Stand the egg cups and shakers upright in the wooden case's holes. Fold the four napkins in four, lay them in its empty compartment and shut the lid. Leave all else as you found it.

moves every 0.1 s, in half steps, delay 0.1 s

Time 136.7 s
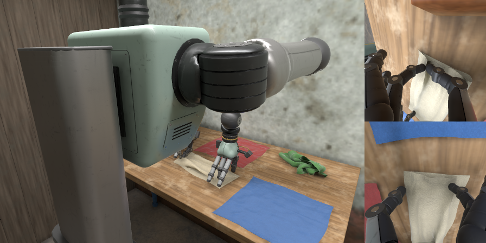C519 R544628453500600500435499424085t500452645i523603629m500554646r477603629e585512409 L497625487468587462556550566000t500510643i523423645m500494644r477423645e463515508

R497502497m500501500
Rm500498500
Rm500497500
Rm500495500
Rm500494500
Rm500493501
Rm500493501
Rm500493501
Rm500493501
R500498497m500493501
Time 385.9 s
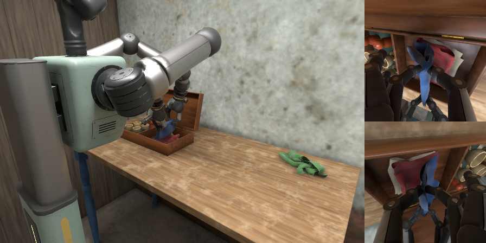C519 R467605529498586550421468552000t500489644i523578645m500506644r477577645e521502458 L483605547472594522570535438000t500510643i523422645m500494645r477422645e437501530

R505506493 L505506493499500498500
hold
hold
hold
hold
hold
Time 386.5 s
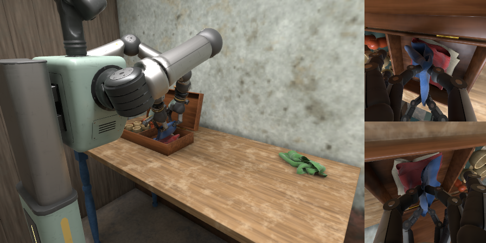C519 R469606528498587550421468552000t500489644i523578645m500506644r477577645e522502458 L484606546473594521570534438000t500510643i523422645m500494645r477422645e439502529

R497500500
hold
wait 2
R503504495 L502504496
R508510491 L506510492
R514516488500502497500 L512516487499500498500
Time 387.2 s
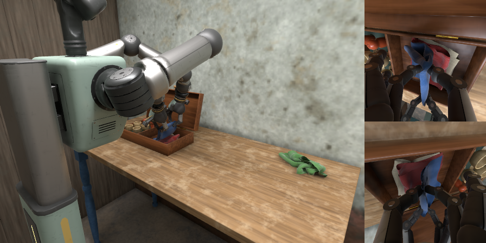C519 R469607528498587550421468552000t500489644i523578645m500506644r477577645e522503458 L484607546473594521570534438000t500510643i523422645m500494645r477422645e439503529

R515518487 L515518484
R512518487499500498500 L514518485500500497500
R512518487499500498500 L512518487500500497500
R511520488 L511520488
R509520489499502498500e501506502 L508520491499500498500
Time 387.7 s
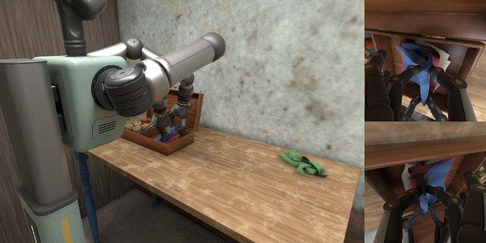C519 R473612525500587549420470553000t500489644i523578645m500506644r477577645e524506457 L489612542474595520571533438000t500510643i523422645m500494645r477422645e442507528

R508518491 L506518492497500497500
R505512493499500498500 L506512495
R502506496
hold
hold
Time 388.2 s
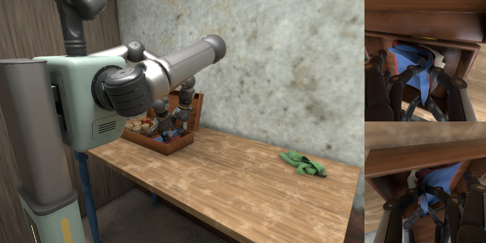C519 R475616523501587548421471554000t500489644i523578645m500506644r477577645e525507457 L490616541476595519571531437000t500510643i523422645m500494645r477422645e443510527

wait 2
Rt500516492i500502499m500478487r500503499 Lt500485493i500498499m500523487r500498499
Rt500506496i500512493m500491495r500511495 Lt500495497i500489494m500509495r500488494
Rt500494500i500519488m500508501r500520488 Lt500507501i500483490m500493501r500486492
Rt500490501i500516491m500514502r500518488 Lt500511501i500481488m500486502r500483490
Rt500489501i500512491m500516503r500513491 Lt500512502i500484489m500484503r500487491
Rt500493501i500509493m500510502r500509493 Lt500508501m500490501r500489491
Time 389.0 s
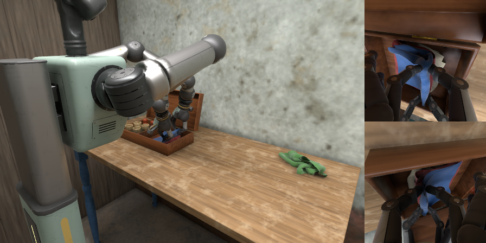C519 R475616523501587548421471554009t500485644i523593636m500511645r477594636e525507457 L490616541476595519571531437008t500515644i523407636m500489645r477409638e443510527

Rm500504501 Lt500503500m500497500
Rr500502498 Lt500501500r500497497
R500498497499500498500 L499498496r500496496
R503496495497502497500m500499500 L501496492499500496500r500496496
R508494491496502495500r500502498 L505494488498500494500
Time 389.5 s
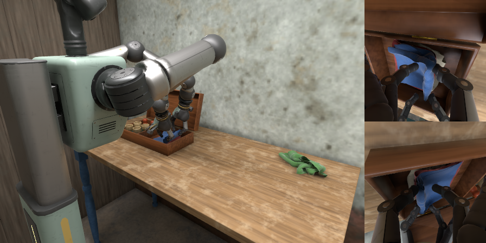C519 R475616523501588548420472554025t500478645i523602629m500521647r477602630e525507457 L490616541476595519571531437024t500522645i523397629m500480646r477401632e443510527

R508492488496504495500 L507492486496500493500
R511492488495504494500 L509490486496502493500
R512492487495504494500 L511490488496500493500r500496496
R511490488496504493500 L511490488495500494500
R511488488495504494500 L511490488493500492500
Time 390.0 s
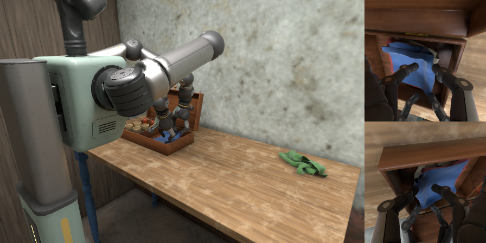C519 R478614520507589544421478557024t500478645i523602629m500520647r477601631e523504457 L493614538482597516573524436024t500522645i523397629m500480646r477402633e441508529

R509484489495502494500 L509486489495500494500r500496496
R506480492495502494500 L505482493495500494500
R502476496496502495500 L502474496496500495500
R494468502497502497500 L496466501496500495500
R491464505497502497500e482470500 L491462502r500496496
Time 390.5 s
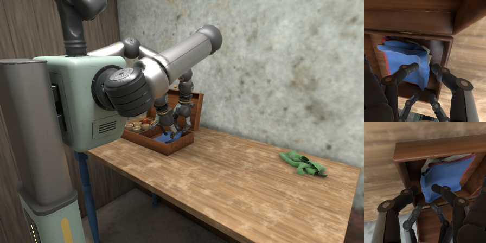C519 R480609518512591540421484560024t500478645i523602629m500520647r477601631e521499457 L495610535487598511574517435024t500522645i523397629m500480646r477402633e438505532

R491462505497502497500 L490462504497500497500
R493464504 L493466504
R494474502499500498500 L493474504
R496486501499500498500 L496484501r500496496
R498494501 L497492500499500498500
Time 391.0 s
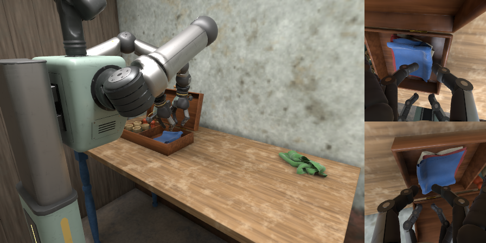C519 R479601519515591538422487561024t500478645i523602629m500520647r477601631e517493456 L494601537489599510574515435024t500522645i523397629m500480646r477402633e433499534

L499498498
hold
hold
R503496492500498500500t500497500m500504500 L497496497500498500500t500504500m500496500r500496496
R510490484500496500500t500493500m500507500 L493490495500494500500t500508500m500493500
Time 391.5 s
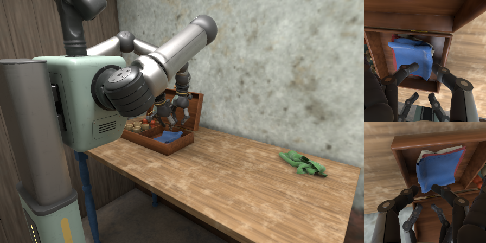C519 R479600520515591538422487561024t500478645i523602629m500520647r477601631e517492457 L494600537490599509574514435024t500522645i523397629m500480646r477403634e432499534

R522484473497490500500t500490500m500510500 L486482493499488498500t500510500m500490500
R531478462494486500500t500489500m500510500 L482478489497482497500t500510500m500490500
R540476454493482501500e541482435 L478476490496478498500r500496497
R544478453493480501500 L477478489496476498500
R549482459492476499500t500498500m500502500 L477484489497474497500
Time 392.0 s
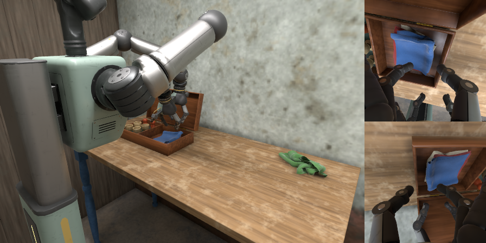C519 R484596513512592537417489555044t500468645i523602629m500530647r477601631e525489445 L491596535490599506581512443044t500532645i523397629m500469646r477403634e428497537

R552492465487474498500 L478490490500472497500r500496496e478492511
R557496471485470498500 L478494493502470499500e481486506
R561500473485468498500 L476496491500470497500r500496497e481484506
R564502473486468496500 L476498491500470497500r500498498e480490510
R564502473486468496500 L476498491500470497500r500496497
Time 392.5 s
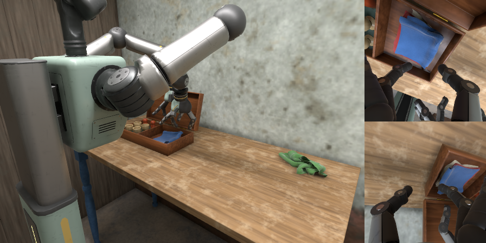C519 R501594502504596527405495530049t500466645i523602629m500533647r477601631e534489429 L484593533491600503594509468049t500534645i523397629m500467646r477401632e421494540

R564502473486468496500 L475498493500468497500
R563502474486468496500 L475498493502470499500r500499499
R564502473486466496500e516518478 L476498491502470499500
R564502473486466496500e520528483 L476498491500470497500r500499499
R564504473485468498500e515524490 L475500490500470497500
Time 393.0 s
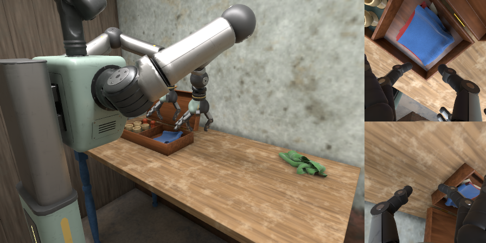C519 R519594495500599515400500500049t500466645i523602629m500533647r477601631e539491420 L478592531493600502600507497049t500534645i523397629m500467646r477399631e415494545

R563502474485468498500e512520495 L476498491500468497500
R563504474486466496500e510520499 L475498493500468497500e480494507
R568504477488466495500 L476498491500470497500e480484502
R579506481492470497500 L475498490502470499500e481490503
R592508483497470497500e512522489 L475498490500470497500e480500510
